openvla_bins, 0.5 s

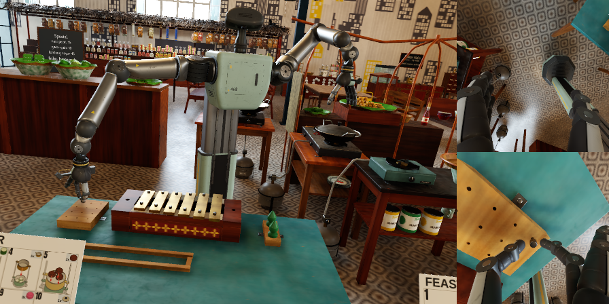R -625 190 1368, -16 92 36, -70 -36 62, 24, tips 0 -22 145, 23 101 131, 0 19 146, -23 103 129. L 569 -253 1630, -9 95 31, -90 5 -42, 126, tips 0 76 145, 23 -74 147, 0 -74 147, -23 -74 147. Base. Camera 1517, 9 -95 -31

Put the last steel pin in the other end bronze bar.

127 128 129 128 128 128 5 128 135 126 128 125 130 128 117 124 128 125 130 128 128 128 128 128 128 255 128 128 128 128 128 128 128 128 128 128 128 128 128 128 128
